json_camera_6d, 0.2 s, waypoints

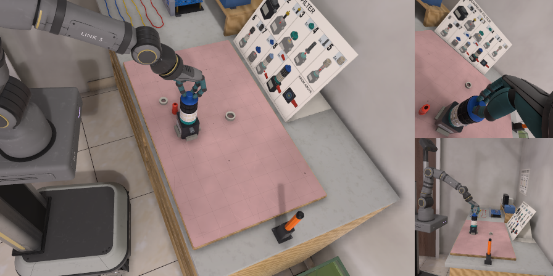R -48 -123 873, -8 53 84, 97 -14 19, 11, tips 13 26 105, 18 46 105, 3 51 105. Camera 856, 9 -54 -84
{"arm": {"position": [-0.048, -0.123, 0.873], "rotation": [-0.216, -0.833, 0.509, 0.973, -0.139, 0.185], "gripper": 0.011, "thumb": [0.013, 0.026, 0.105], "index": [0.018, 0.046, 0.105], "middle": [0.003, 0.051, 0.105]}}

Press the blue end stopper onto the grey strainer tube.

{"arm": {"position": [-0.047, -0.123, 0.871], "rotation": [-0.215, -0.834, 0.509, 0.973, -0.138, 0.185], "gripper": 0.015, "thumb": [0.013, 0.024, 0.105], "index": [0.018, 0.050, 0.105], "middle": [0.003, 0.055, 0.105]}}
